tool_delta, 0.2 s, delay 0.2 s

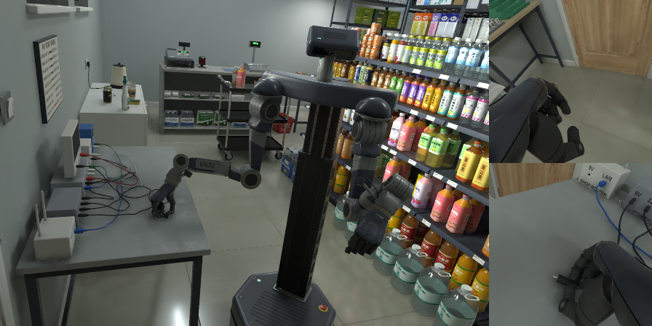R -245 758 1226, 21 93 -28, -78 -1 -62, 0, tips 19 35 104, 19 56 106, 7 44 72, -10 40 64, -21 40 58. L 374 597 882, -31 94 16, 46 1 89, 10, tips 18 -29 106, 18 -65 108, 6 -44 74, -10 -40 66, -21 -39 60. Base. Camera 752, 4 37 93, 99 -10 0

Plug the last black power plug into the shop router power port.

R505500486501500500500t501517492i503484491m500500496r500500496l500500497 L501499500500500500501t500501500i500500500m500500500r500500500l500500500 B500500500
